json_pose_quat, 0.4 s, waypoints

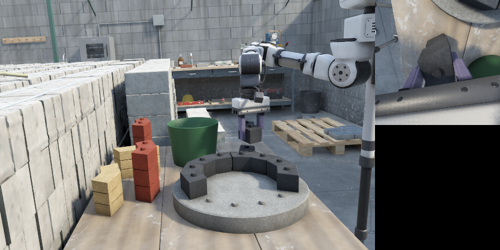R 565 152 109, 0 0 -100, 87 50 0, 50. Base. Camera 558 1240 389, 19 -96 -22, -98 -18 -5
{"arm": {"position": [0.565, 0.152, 0.109], "rotation": [0.001, -0.502, -0.865, -0.003], "gripper": 0.050}, "base": [0.000, 0.000, 0.000]}

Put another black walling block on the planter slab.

{"arm": {"position": [0.545, 0.239, 0.127], "rotation": [-0.002, -0.245, -0.969, 0.000], "gripper": 0.037}}
